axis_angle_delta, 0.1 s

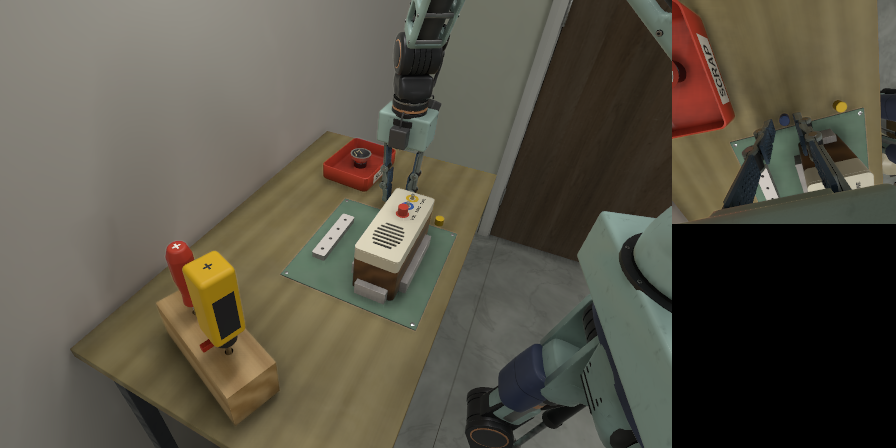R 355 -344 39, -1 1 -100, -96 27 1, 33. Camera 345 359 525, 15 -76 -64, -98 -21 2

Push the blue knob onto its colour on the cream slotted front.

position: 0.0 0.0 -1.2; rotation: -0.98 0.07 -0.20 0.1
